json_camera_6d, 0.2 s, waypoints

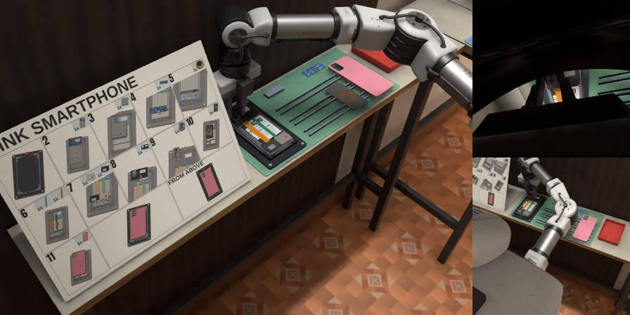R -4 -100 1115, 0 68 73, 76 -48 44, 28. Base. Camera 783, 1 -68 -74
{"arm": {"position": [-0.004, -0.100, 1.115], "rotation": [-0.653, -0.558, 0.513, 0.758, -0.478, 0.445], "gripper": 0.028}, "base": [0.000, 0.000, 0.000]}

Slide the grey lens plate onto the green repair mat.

{"arm": {"position": [-0.005, -0.100, 1.115], "rotation": [-0.653, -0.560, 0.510, 0.757, -0.476, 0.447], "gripper": 0.028}, "base": [0.000, 0.000, 0.000]}
